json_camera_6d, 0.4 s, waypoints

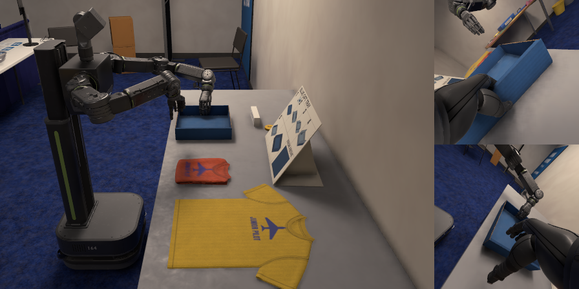R -189 -136 1656, -1 89 46, 14 -45 88, 78, tips 12 -6 105, 17 85 105, 4 85 105, -11 85 103, -23 84 88. L -79 -173 2040, -4 95 32, 14 -31 94, 3, tips 13 -41 102, 17 -57 105, 3 -56 104, -10 -54 101, -23 -55 92. Base. Camera 808, 1 -89 -46
{"right": {"position": [-0.189, -0.136, 1.656], "rotation": [-0.990, -0.071, 0.126, 0.144, -0.451, 0.881], "gripper": 0.078, "thumb": [0.012, -0.006, 0.105], "index": [0.017, 0.085, 0.105], "middle": [0.004, 0.085, 0.105], "ring": [-0.011, 0.085, 0.103], "little": [-0.023, 0.084, 0.088]}, "left": {"position": [-0.079, -0.173, 2.040], "rotation": [-0.989, -0.080, 0.124, 0.143, -0.311, 0.940], "gripper": 0.003, "thumb": [0.013, -0.041, 0.102], "index": [0.017, -0.057, 0.105], "middle": [0.003, -0.056, 0.104], "ring": [-0.010, -0.054, 0.101], "little": [-0.023, -0.055, 0.092]}, "base": [0.000, 0.000, 0.000]}

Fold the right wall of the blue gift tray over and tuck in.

{"right": {"position": [-0.189, -0.137, 1.657], "rotation": [-0.990, -0.071, 0.126, 0.144, -0.451, 0.881], "gripper": 0.078, "thumb": [0.012, -0.006, 0.104], "index": [0.018, 0.085, 0.105], "middle": [0.004, 0.084, 0.105], "ring": [-0.011, 0.085, 0.103], "little": [-0.023, 0.085, 0.088]}, "left": {"position": [-0.079, -0.172, 2.037], "rotation": [-0.989, -0.079, 0.124, 0.142, -0.310, 0.940], "gripper": 0.000, "thumb": [0.013, -0.052, 0.096], "index": [0.017, -0.049, 0.103], "middle": [0.003, -0.053, 0.103], "ring": [-0.010, -0.052, 0.101], "little": [-0.023, -0.055, 0.092]}, "base": [0.000, 0.000, 0.000]}
